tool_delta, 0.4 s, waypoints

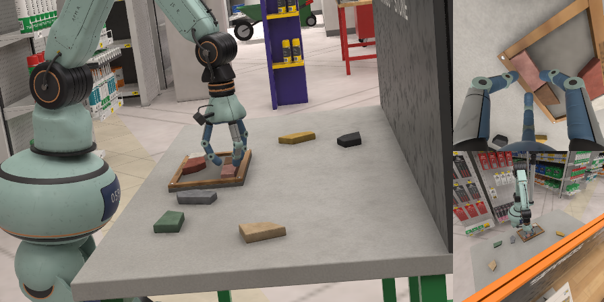R -46 435 1684, 0 100 0, -38 0 93, 43, tips 0 -28 147, 25 15 147, -27 16 147. Base. Camera 485, -3 24 97, 99 13 0

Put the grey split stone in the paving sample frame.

R503563498500500551467t500515500i486492500m514491500
